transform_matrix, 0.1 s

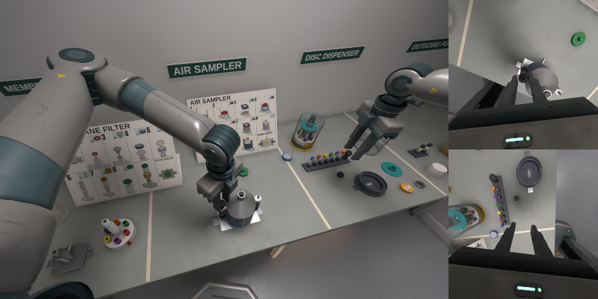R 606 -399 216, 0 1 -100, -100 -9 0, 42. L 398 44 150, 0 0 -100, 81 -58 0, 31. Base. Camera 136 7 676, 68 7 -73, 11 -99 0
right matrix: 0.086 -0.996 -0.002 0.606 -0.996 -0.086 0.005 -0.399 -0.006 0.002 -1.000 0.216; gripper: 0.042
left matrix: 0.583 0.813 -0.002 0.398 0.813 -0.583 0.001 0.044 0.000 -0.002 -1.000 0.150; gripper: 0.031
base: 0.000 0.000 0.000

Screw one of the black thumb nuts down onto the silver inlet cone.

right matrix: 0.086 -0.996 -0.002 0.606 -0.996 -0.086 0.005 -0.399 -0.005 0.002 -1.000 0.216
left matrix: 0.584 0.812 -0.002 0.398 0.812 -0.584 0.001 0.044 0.000 -0.002 -1.000 0.150; gripper: 0.012
